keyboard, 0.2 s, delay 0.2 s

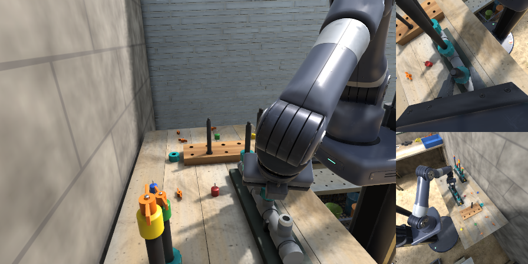R 141 303 385, 12 83 54, 98 -1 -21, 37. Base. Camera 401, -1 39 92, 100 4 0

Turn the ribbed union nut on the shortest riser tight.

> w1 e17 x9
